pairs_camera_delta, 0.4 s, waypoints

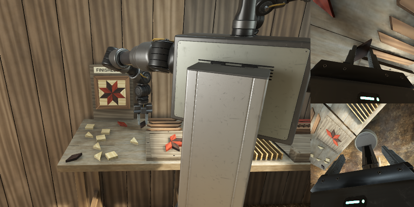R 364 -129 939, -2 94 35, 89 18 -43, 110. L -77 117 1390, -2 94 35, 98 -4 18, 34. Base. Camera 654, 2 -94 -35

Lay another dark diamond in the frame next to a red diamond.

R: position x=+0 y=+0 z=+0 rotation rx=+0.0 ry=+0.0 rz=+0.0 | L: position x=+95 y=+18 z=-90 rotation rx=+0.2 ry=-24.4 rz=-8.9 grip=-33 | base forward=+0 left=+0 turn_left=+0.0
